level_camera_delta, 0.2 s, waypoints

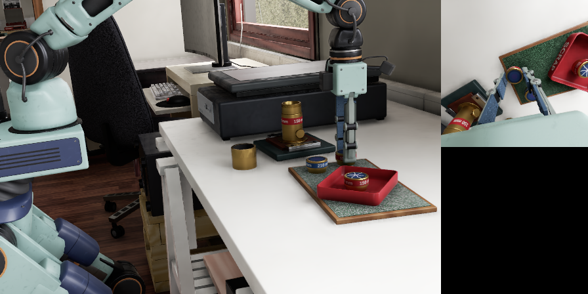R 238 328 1117, -1 100 0, 5 0 -100, 41. Base. Camera 1110, -2 26 96, 100 7 0

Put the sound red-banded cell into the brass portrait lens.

R500490500500499500496 B500500500
